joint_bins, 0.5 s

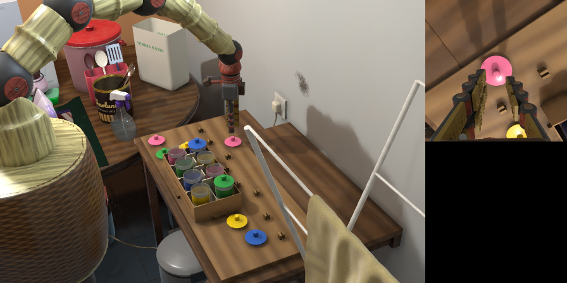R joints -31 60 26 50 1 43 53, 662 384 98, -1 0 -100, -38 -92 0, 29. Torso joints 418. Base. Camera 253 -1132 1085, 18 81 -56, 97 -25 -5

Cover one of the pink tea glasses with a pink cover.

128 144 126 118 128 123 128 56 128 128 128 128
